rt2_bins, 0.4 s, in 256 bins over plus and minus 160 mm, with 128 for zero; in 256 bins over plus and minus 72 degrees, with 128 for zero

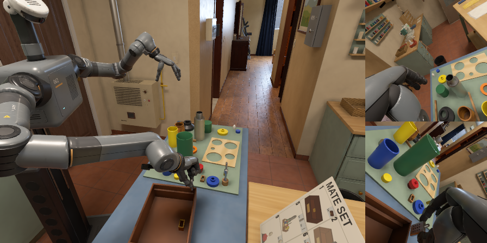R 622 -322 130, 30 -11 -95, 49 87 5, 6, tips 15 31 123, 25 62 125, 6 44 65, -13 42 57. L 567 215 376, 0 0 -100, -100 0 0, 96, tips 17 13 122, 29 -106 123, 6 -107 125, -18 -107 121. Base. Camera 556 -866 663, 7 89 -46, 99 -9 -4

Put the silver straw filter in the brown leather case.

0 97 70 105 128 128 132 255 128 128 128 128 128 128 128 129 127 128 128 128 128 128 128 128 128 128 0 128 128 128 128 128 128 128 128 128 128 128 128 128 128 128
